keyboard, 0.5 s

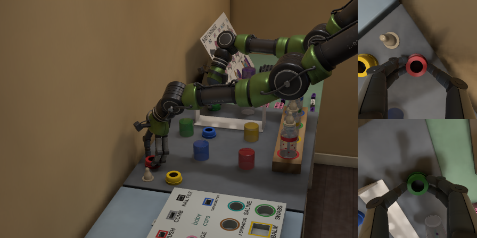R 99 806 1730, -9 99 5, 57 1 82, 37, tips 0 -28 145, 12 26 147, -12 26 146. L -120 805 1339, -21 97 -12, -51 0 86, 37, tips 0 27 145, 12 -27 147, -12 -27 147. Base. Camera 831, -2 45 89, 100 5 0

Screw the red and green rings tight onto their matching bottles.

R> d13 r99 s15 x15 thumb 0 1 0 index 0 -1 0 middle 0 -2 0 L> d84 r53 s7 x15 thumb 0 -1 -1 index 0 1 -1 middle 0 2 0
